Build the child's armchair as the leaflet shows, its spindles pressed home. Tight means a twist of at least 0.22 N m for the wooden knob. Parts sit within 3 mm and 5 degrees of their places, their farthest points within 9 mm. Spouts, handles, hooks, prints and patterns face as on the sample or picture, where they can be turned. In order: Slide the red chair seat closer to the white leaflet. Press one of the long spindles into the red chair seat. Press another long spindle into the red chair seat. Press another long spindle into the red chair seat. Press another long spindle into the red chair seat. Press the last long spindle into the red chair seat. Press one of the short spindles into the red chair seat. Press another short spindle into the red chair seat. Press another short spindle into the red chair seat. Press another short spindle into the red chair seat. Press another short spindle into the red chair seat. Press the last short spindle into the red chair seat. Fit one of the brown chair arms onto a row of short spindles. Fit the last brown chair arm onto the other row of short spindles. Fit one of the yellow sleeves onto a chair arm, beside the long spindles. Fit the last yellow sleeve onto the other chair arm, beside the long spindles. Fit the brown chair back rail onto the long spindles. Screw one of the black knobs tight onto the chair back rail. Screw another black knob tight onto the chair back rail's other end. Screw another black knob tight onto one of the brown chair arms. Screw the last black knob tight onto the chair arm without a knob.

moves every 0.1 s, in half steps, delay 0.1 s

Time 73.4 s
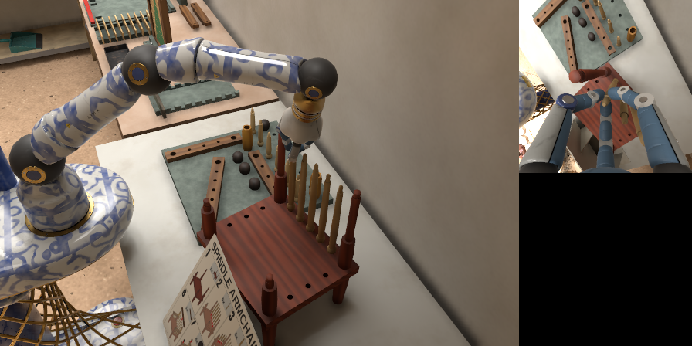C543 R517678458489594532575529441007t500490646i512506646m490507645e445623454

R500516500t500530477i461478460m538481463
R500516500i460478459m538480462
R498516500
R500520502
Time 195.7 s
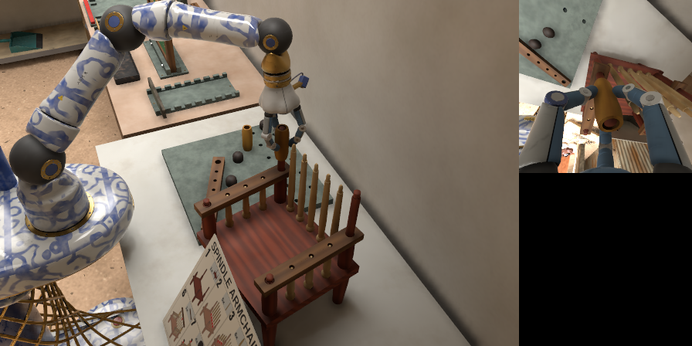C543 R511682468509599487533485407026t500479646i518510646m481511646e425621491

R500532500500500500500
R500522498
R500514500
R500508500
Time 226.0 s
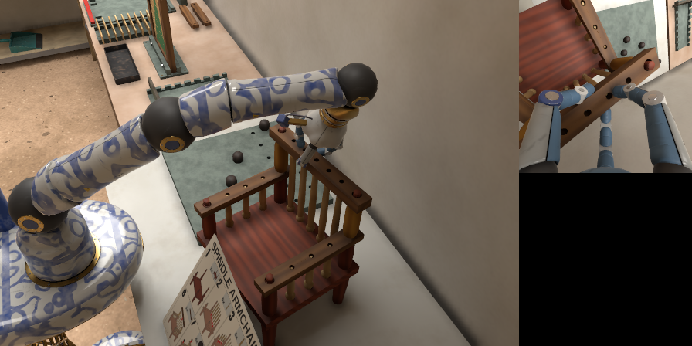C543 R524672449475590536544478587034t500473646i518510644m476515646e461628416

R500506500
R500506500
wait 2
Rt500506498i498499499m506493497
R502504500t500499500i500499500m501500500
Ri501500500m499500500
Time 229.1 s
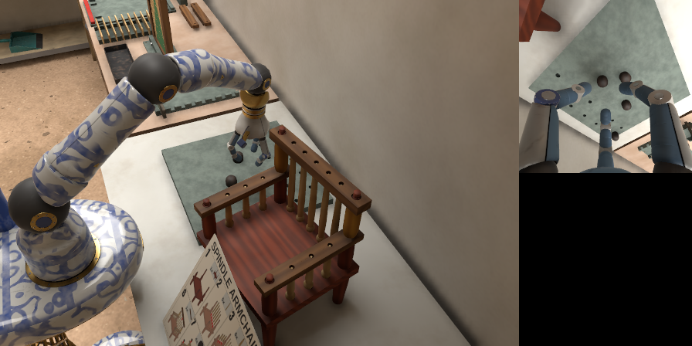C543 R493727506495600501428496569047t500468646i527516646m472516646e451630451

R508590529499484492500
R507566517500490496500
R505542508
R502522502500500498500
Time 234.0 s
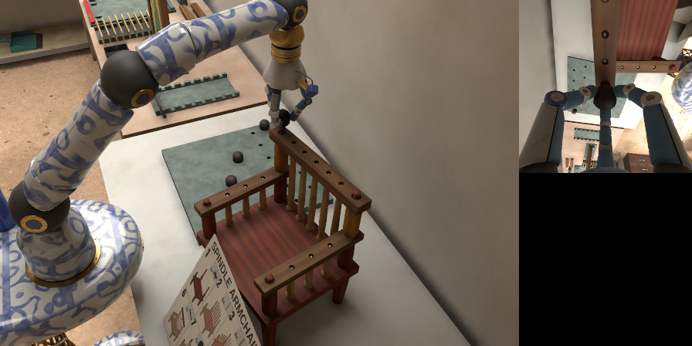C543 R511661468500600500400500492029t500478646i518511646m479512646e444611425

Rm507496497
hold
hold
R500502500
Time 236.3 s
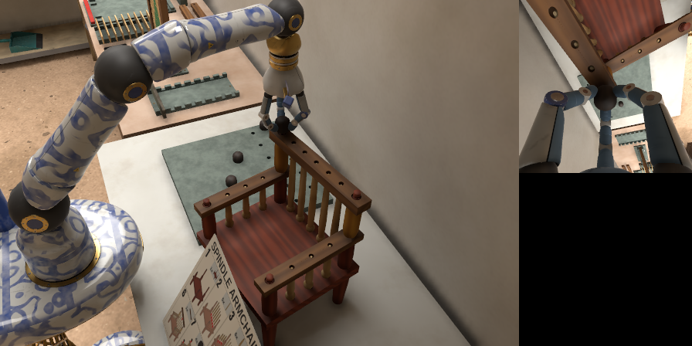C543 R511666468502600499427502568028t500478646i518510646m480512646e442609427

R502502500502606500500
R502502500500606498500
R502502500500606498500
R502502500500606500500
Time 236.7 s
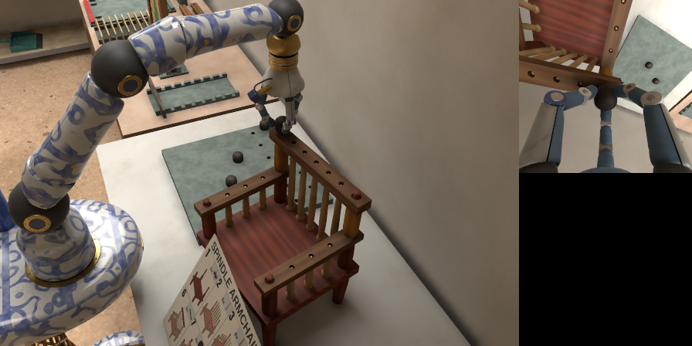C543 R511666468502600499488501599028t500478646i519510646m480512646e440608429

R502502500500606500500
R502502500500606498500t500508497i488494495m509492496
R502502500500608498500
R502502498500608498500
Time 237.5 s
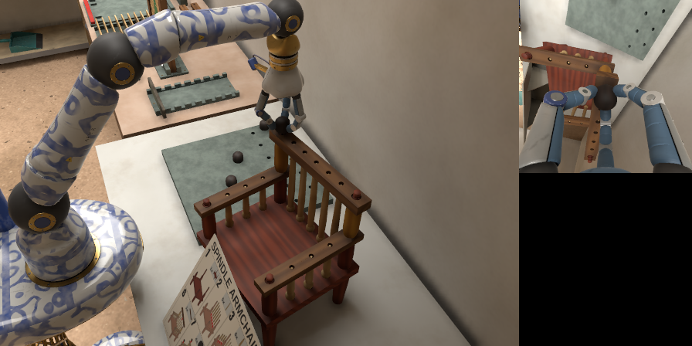C543 R512666469502600499600499507028t500478646i519510646m480512646e437608435

R500502498500606498500
R500502498500606498500
R500502498500606500500i487495495m508492496
R500502498500606500500
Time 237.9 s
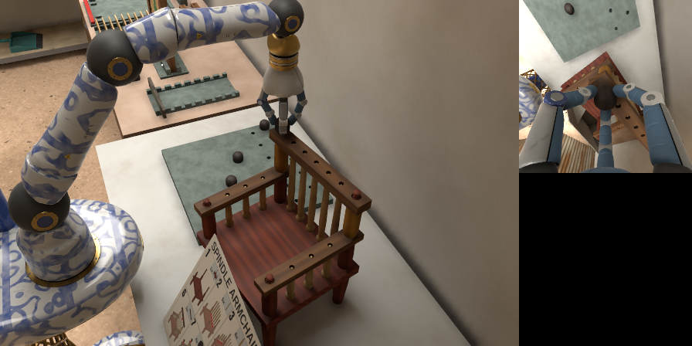C543 R512666469501600499574498433028t500478646i519510646m480512646e436608438

R500502498500606498500
R500502498500606498500
R498502498500606498500
R498502498502606498500
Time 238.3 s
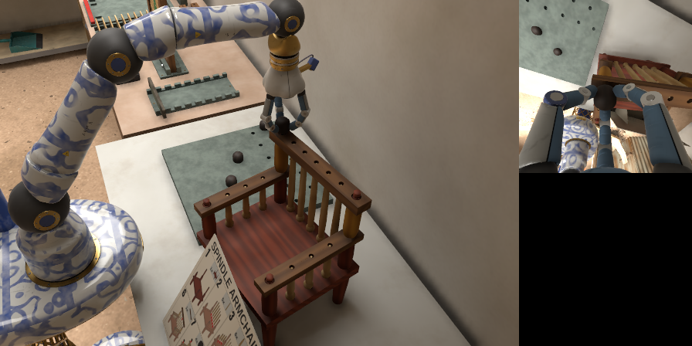C543 R512666468502600499503499400028t500478646i518510646m480511646e435608441

R498502500502606498500t500507497i491496496m507495497
R498502500500606500500t500502499i497499499m502498499
R500502500500592500500t500499500i501500500m499500500
R500502500500516500500t500499500i501501500m499501500
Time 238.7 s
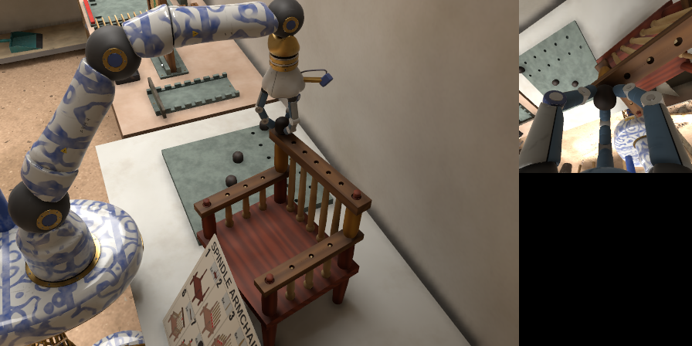C543 R512666468502600499433500426030t500477646i520510646m479511646e434609444

R500502500500434500500t500498500i501501500m499501500
R500500500498400500500t500498500i502501500m498501500
R498498500498394502500t500495500i506503500m495503500
R498498500500392502500t500495500
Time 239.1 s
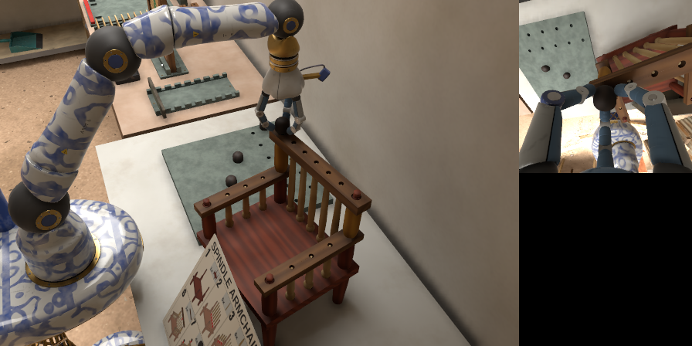C543 R511667468502600499490499400037t500473646i522512647m476513646e434608442

R500500498500392502500i504503500m498502500
R500500500500392500500
R500498502500392500500
R500498500498394502500m500500501
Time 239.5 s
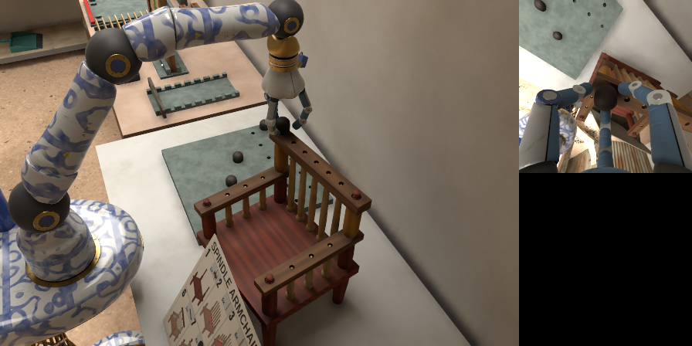C543 R511667468502600499567498426044t500470646i526515647m474515646e435608438

R500500498498394502500
R500502500500392502500
R500500500500392502500
R500500500500394502500
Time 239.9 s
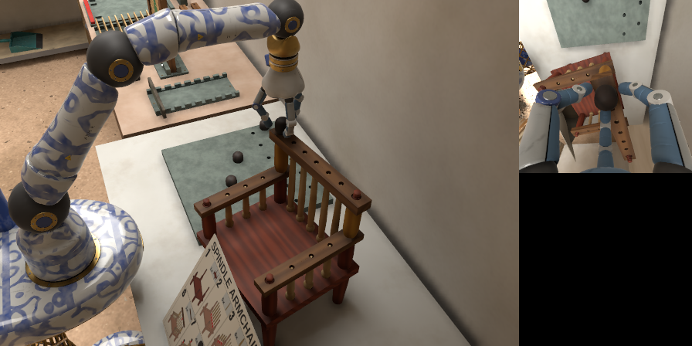C543 R511667468502600499600498499044t500470646i526515647m474515647e437608436

R500500500500394500500
R500498500500392500500
R500498500498392502500
R500500500498392502500
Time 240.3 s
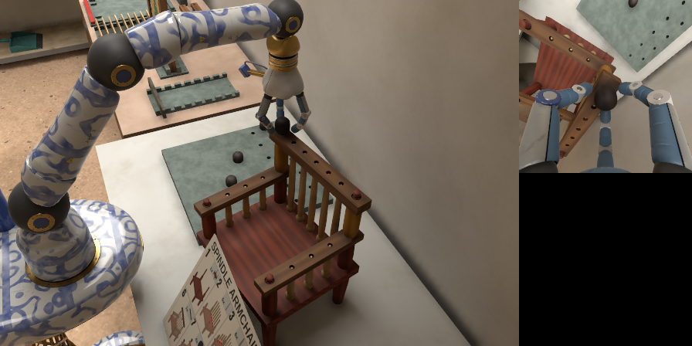C543 R511667468502600499568500573044t500470646i526515647m474515647e438608433

R500500500500392502500
R498500498500394500500
R500500498500394500500
R500498500498392502500
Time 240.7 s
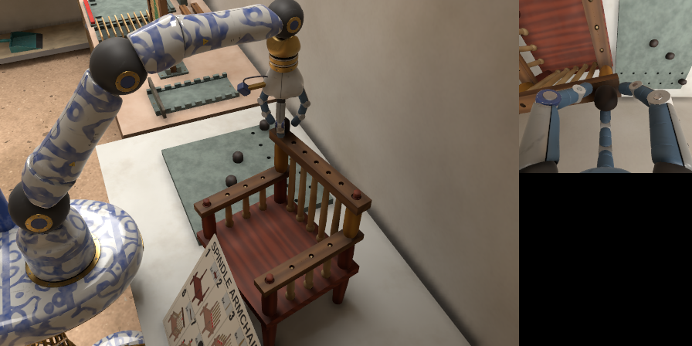C543 R511667468502600499492501600044t500470646i526515647m474515647e440608430

R500500502498392502500t500502501i498499500m502499500
R500500500500394500500t500501500i497498499m504498499
R500500500500394500500t500505498i492496497m508495497
R500500500500392502500t500502499i499499499m502499499
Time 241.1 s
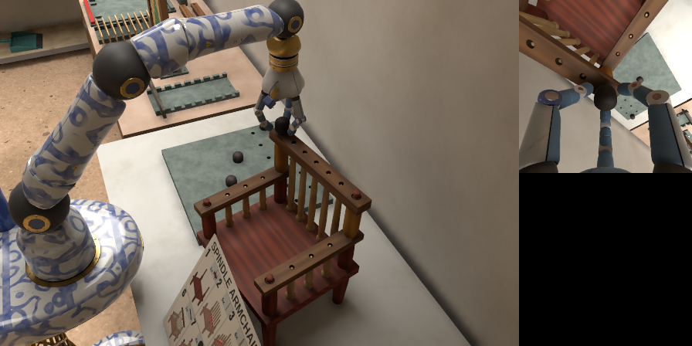C543 R511667468502600499421502562037t500472646i523513645m478513646e441609427

R500500500500392502500t500504499i496498499m504498498
R500498500500392500500t500502501i499499502m498502501
R498498498500400500500
R500500498500440500500t500502501i503501501
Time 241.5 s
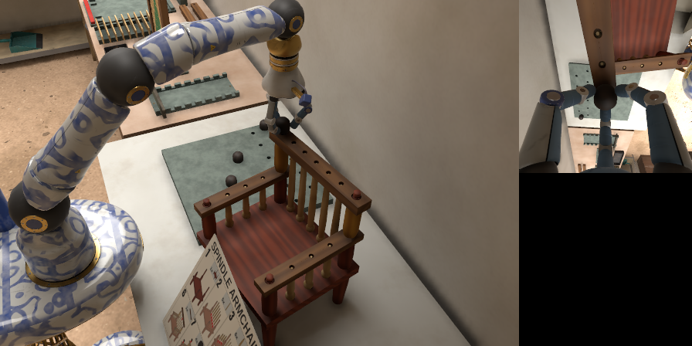C543 R511667468501600499401501486034t500475646i521512646m478513646e443610424

R500500500500480500500t500501500i499499499m501499500
Rt500504498i494497497m506496498
Rt500507497i489494496m511494496
R500500500500508500500m508495496
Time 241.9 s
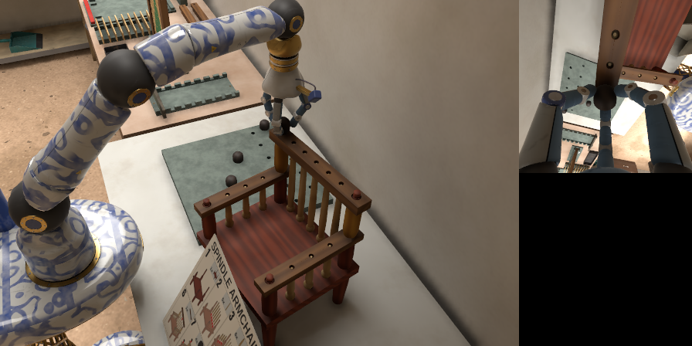C543 R511667468501600499403501477029t500476646i519511645m480511645e444610424

R500500500500546500500m507496497
R500500500500588498500
R500500502500604498500i491495496m508495496
R500500500500606500500t500507497
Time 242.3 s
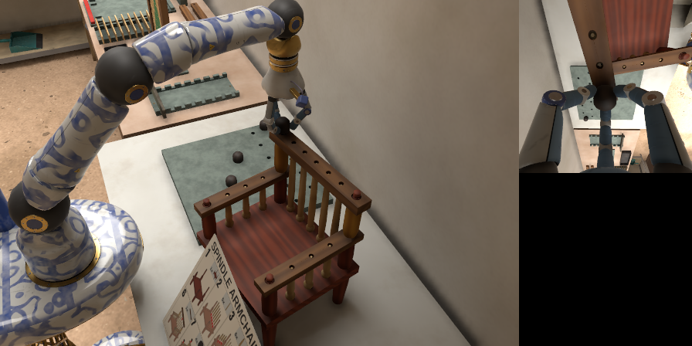C543 R511667468502600499405502531029t500477646i519510645m480512645e442609426

R500500500502608500500
R500500500500608498500i490495496m508494497
R500500500500608498500
R500500500500608500500
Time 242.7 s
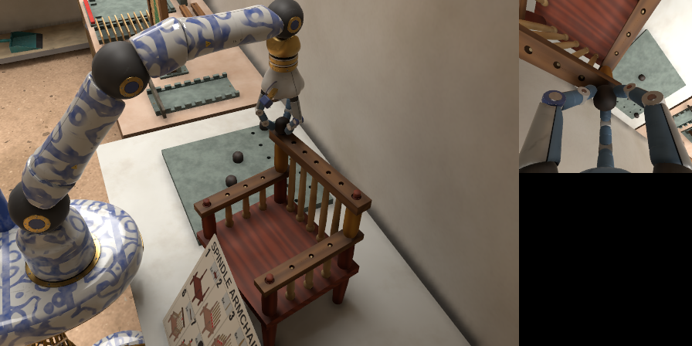C543 R511667469502600499459502591029t500477645i519510645m480511645e440608429

R500500500502608500500e498500506
R500500500500608498500
R500500498500608498500
R500500498500606500500
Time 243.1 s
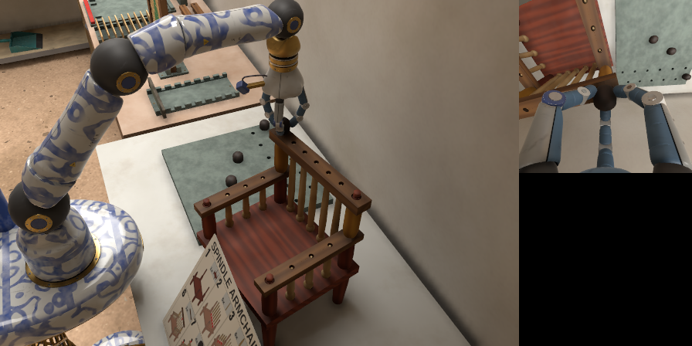C543 R511667469502600499540500592029t500477645i519511645m480511646e439608431

R500500498502606500500
R500500498500608498500
R498500498500608498500
R498500500500608498500
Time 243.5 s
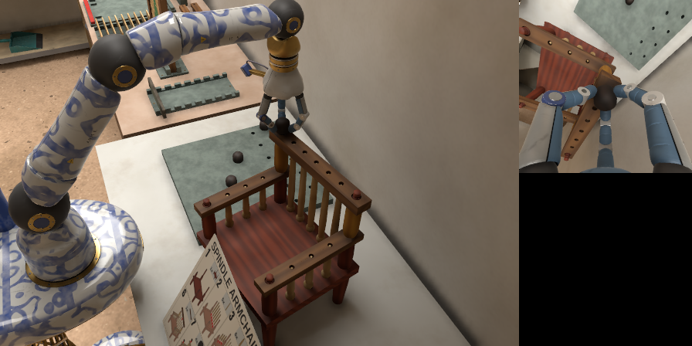C543 R512667469502600499594499533029t500477645i519511646m480512646e437608434

R498500498500608500500
R498500498502608500500
R498500500502608498500
R498500500500606498500
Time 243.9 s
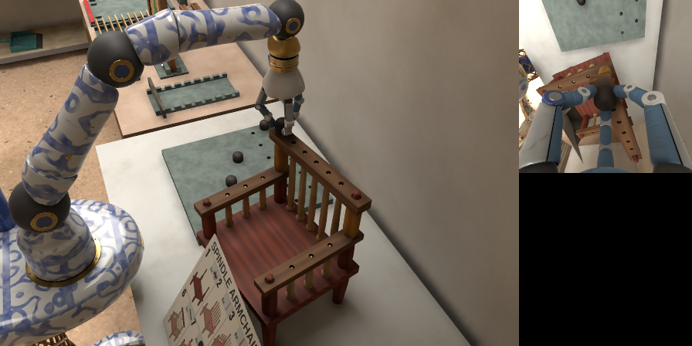C543 R512667468502600499588498452029t500477645i519511646m481512646e436608437

R498500500500606500500
R498500500502608500500
R498500500500608498500
R498500500500608498500
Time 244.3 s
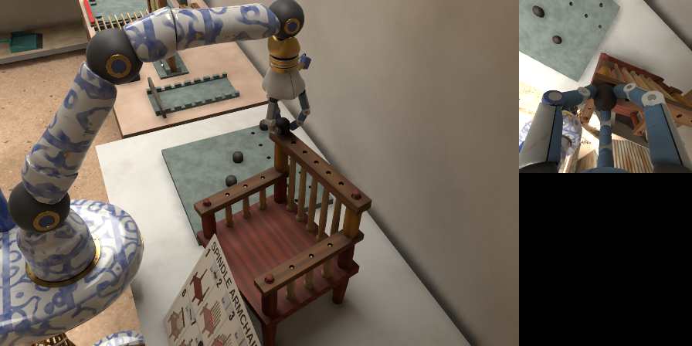C543 R512667468502600499514498401029t500477645i519510646m481511646e435608440

R498500500502608498500
R498500500502606500500t500504498i492495496m506495497
R498500502500606500500t500502500i497498499m502498499
R500500502500592498500t500500499i500501500m499500500
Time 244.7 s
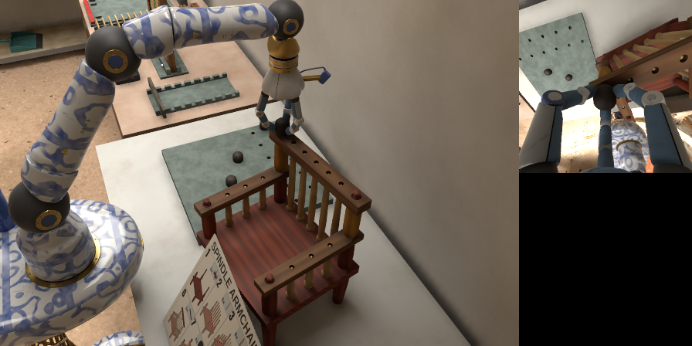C543 R511667468501600499446500416029t500476646i520510646m481511646e434609443

R500500502500516500500t500499500i501501500m499501500
R500500500500436502500t500498500i501501500m498501500
R500500500500400502500t500498500i501501500m498501500
R498500500498392500500t500497500i502501500m497502500
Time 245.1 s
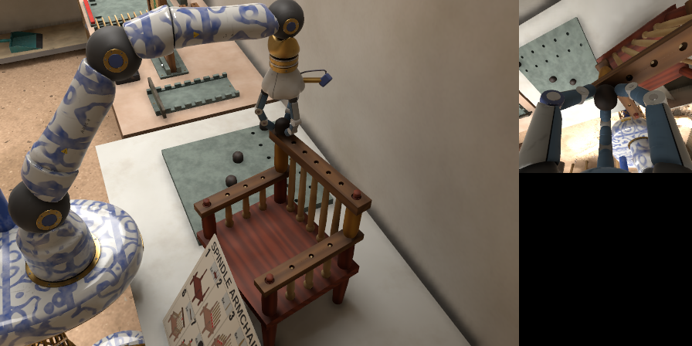C543 R511667468501600499470500405034t500474645i522512646m479513646e434609442

R500500500500392500500t500498500i502501500
R500500500500392502500i503502500m498501500
R500498498500392502500m498501500
R500498500500394500500t500498501
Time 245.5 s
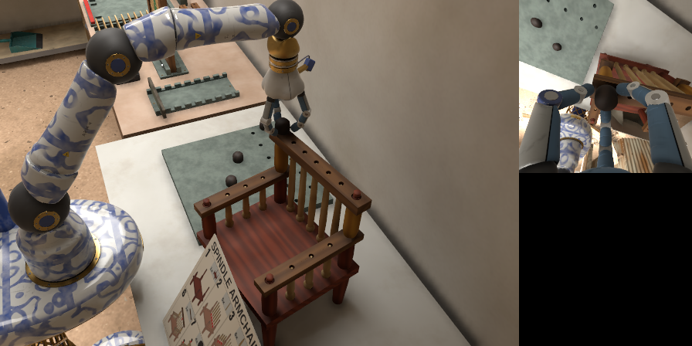C543 R511667468501600499550499414040t500472645i525514646m476514646e435608439

R500500500500394500500i501501500m498501501
R500500498498392502500t500498501i501501500
R500500500498392502500
R500500500500394502500t500499500
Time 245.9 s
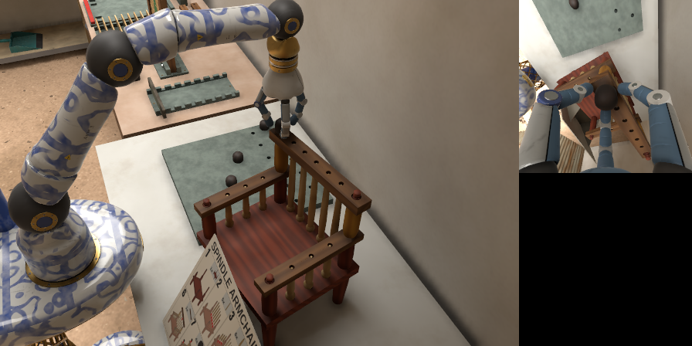C543 R511667468502600499598498479043t500470647i526515646m474515647e437608436

R500500500500394502500
R500500500500392500500
R500500500500392500500
R500498498498394502500
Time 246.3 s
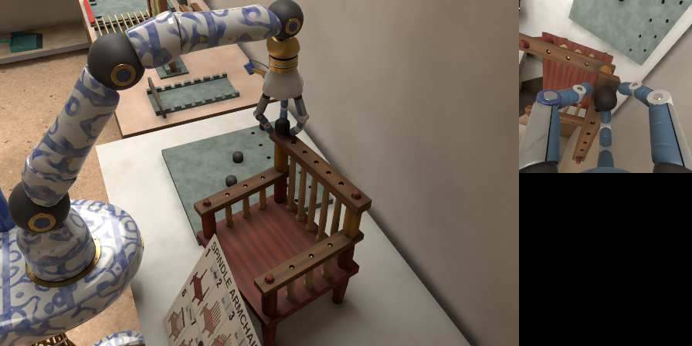C543 R511667469502600499582499557044t500470646i526515646m474515647e438608433

R500500498498394502500
R500500500500392502500
R500498500500392502500
R500500500500394500500
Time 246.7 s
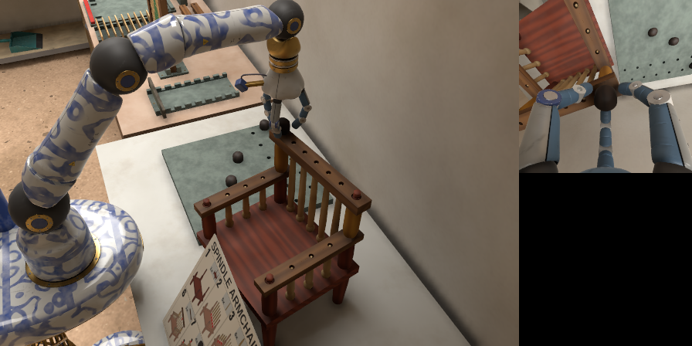C543 R511667468501600499513501599044t500470646i526515646m474515647e440608430

R500500500500394500500
R498498500500392500500t500502500i498499500m502498500
R500500500498392500500t500502499i497498499m504498499
R500500500498394500500t500506498i493496497m508495497
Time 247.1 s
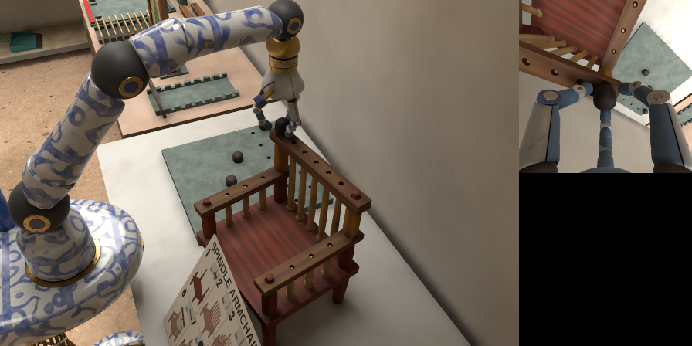C543 R511667468502600499436502577041t500471646i525514646m476514646e441608427

R500500500500394502500t500501500i499500500m501499500
R500500498500392502500t500502500i497498500m503498499
R500500498498392500500t500505499i494496498m507496498
R498498500500400500500t500508497i490494496m510494495
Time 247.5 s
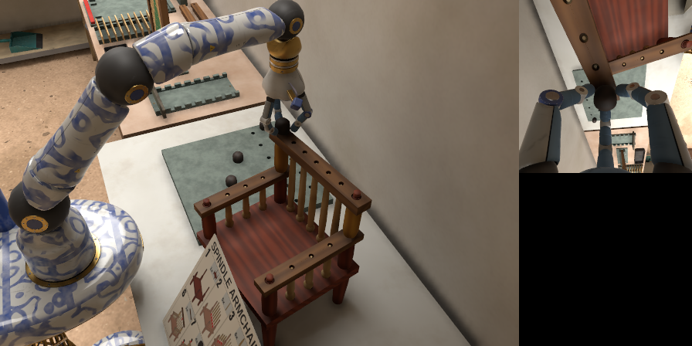C543 R511667468502600499400502505031t500475645i520511645m480511645e443609424

R500498500500440500500m509495496
R500498500500480500500t500507498i491495497m510496497
R500498500m510496496
hold
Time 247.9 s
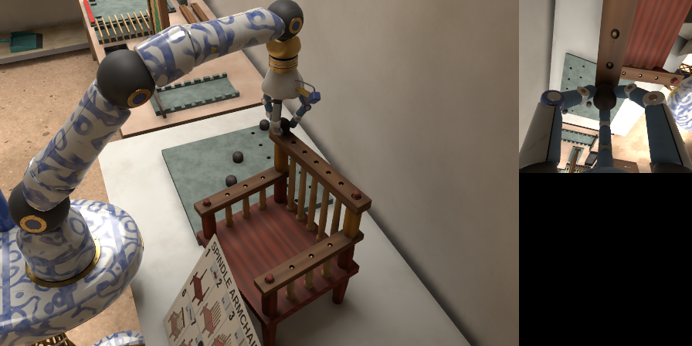C543 R511667468502600499403501477029t500477645i519511645m480510645e444610423

R500500500500508500500i492494496m510496496
R500500500500546500500
R500500500500588500500
R500500498500604498500
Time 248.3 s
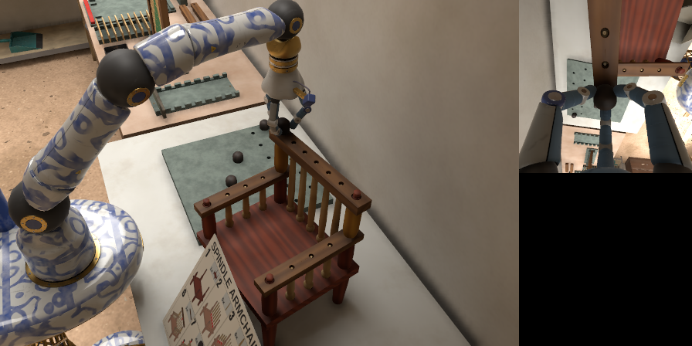C543 R511667469501600499401501512028t500477645i520510645m481511645e443610425

R500500498500606498500
R500500498502608500500
R500500498502608500500i490497496m509494496
R500500498500608500500
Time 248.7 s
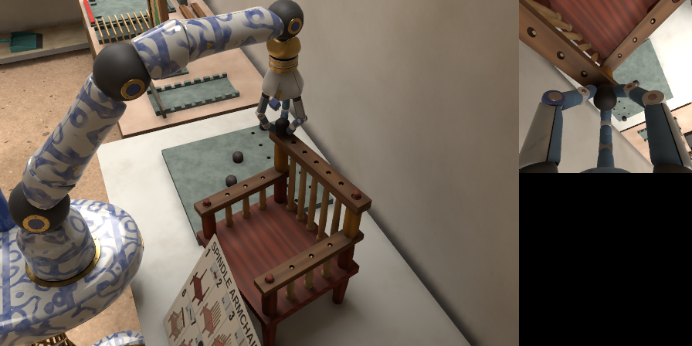C543 R511668469502600500442501581028t500477645i519510645m481511645e441608428

R500500500500608500500
R500500500500608498500
R498500498500606498500
R498500498500606500500
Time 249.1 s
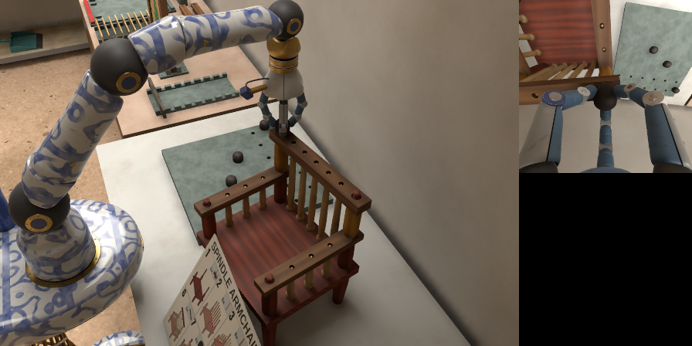C543 R512668468502600499520501598028t500477645i519511645m481511645e439608431

R500500500502608500500
R500500500502608498500
R498500500500606498500
R498500500500606500500
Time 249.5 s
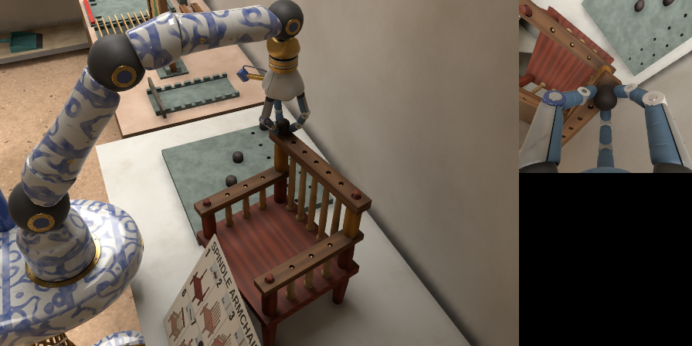C543 R512668468502600499586499551028t500477645i519511645m481511646e437608434

R498500500502608500500m509493495
R498500500502608500500
R498500500500608500500
R498500500500608498500
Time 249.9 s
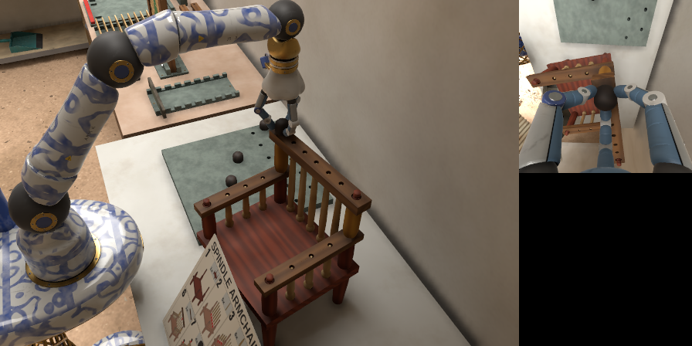C543 R512668468501600499592498462028t500477645i519511645m481511645e437608437

R498500500500606498500
R498500500500606498500
R500500500500608498500
R498500500502608498500
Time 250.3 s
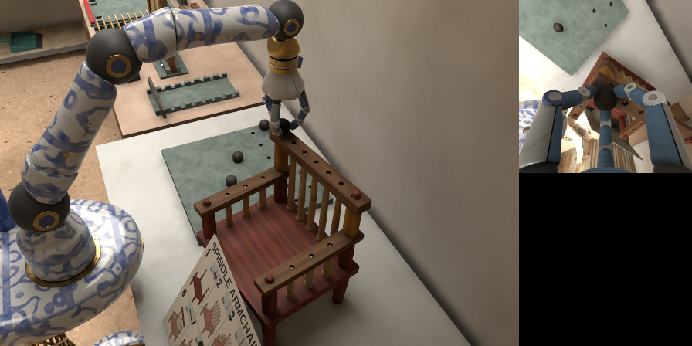C543 R512668468502600499544498410028t500477645i519511645m481511645e435608440

R498500500502608498500
R500500502500606500500
R500500502500606500500t500504498i492497497m506495497
R500500500500608498500t500501499i497499499m502498499
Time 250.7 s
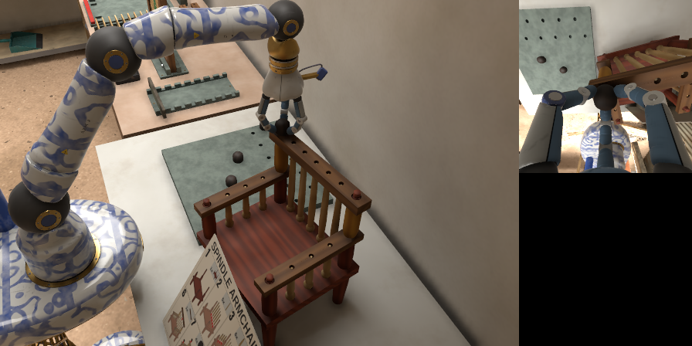C543 R512668468501600499464500407028t500477645i519511645m481511645e434609443

R498500500500594498500t500499500i501500500m499500500e496500506
R500500502500518500500t500499500i501501500m499501500
R500500500500438500500t500498500i501501500m498501500
R500500500500404500500t500498500i502501500m498501500
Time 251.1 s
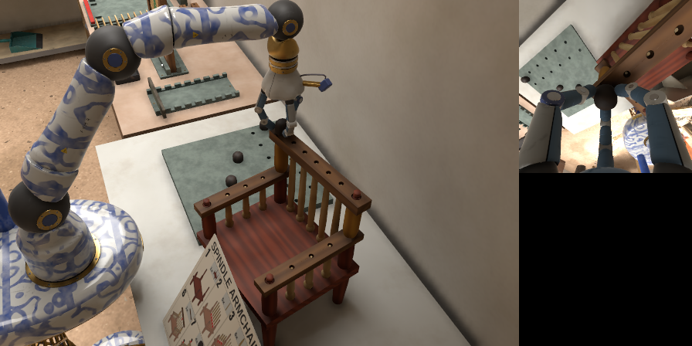C543 R511668468502600499450500414033t500475645i522512646m479512645e434609443

R500500500500398502500t500497500i502501500m498501500
R502498500498398502500t500498500
R500498500498400500500i502501500m497501500
R500500498500400500500t500498501i502501501m497502501
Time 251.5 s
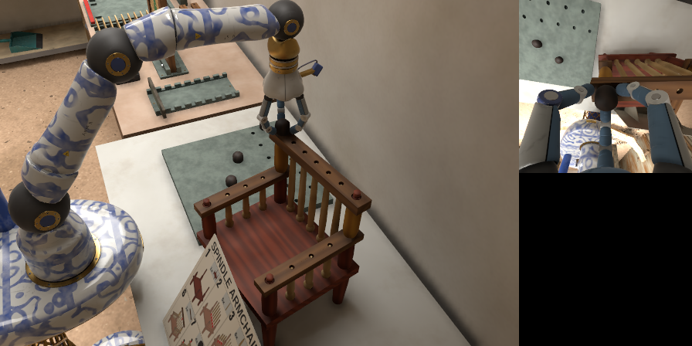C543 R511668469502600499525498403038t500473645i524513646m477513645e435608440

R500500498500398502500t500498501i502502501m497502501
R500500500500398502500t500498501
R500500500500400502500i501501500
R500498500500400502500t500499500m499500500
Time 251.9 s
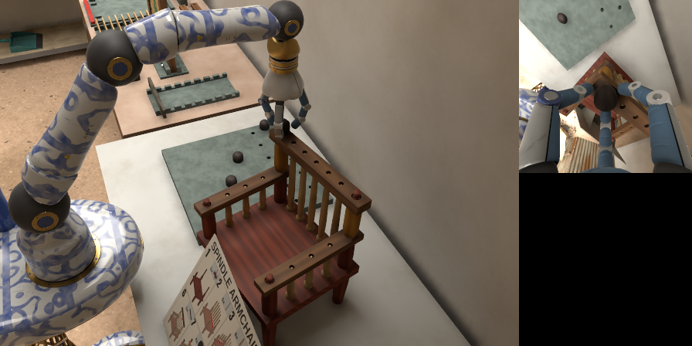C543 R511668469502600499586498449043t500470646i525515646m475515646e436608437

R500500500498398500500i501500500
R500500500498398500500
R500500500500400502500
R500500498500400502500
